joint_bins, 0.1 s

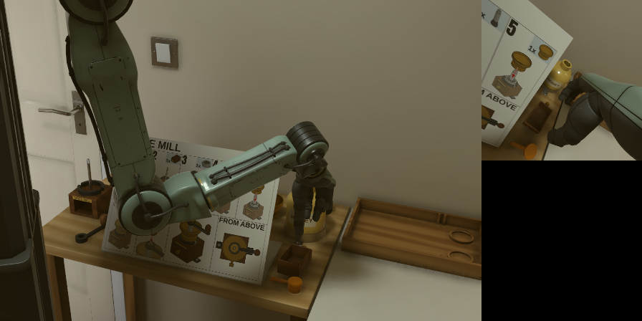R joints -5 2 108 23 -87 -44, 514 126 139, -5 -8 -100, 60 79 -9, 74, tips 19 9 149, 30 103 150, 8 103 150, -14 48 80. Torso joints 837. Base. Camera 75 -983 848, 22 88 -43, 97 -24 2

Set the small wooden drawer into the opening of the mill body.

126 136 115 132 118 109 165 128 128 128 128 128 128 128 128 128 128 128 128 128 128 128 128
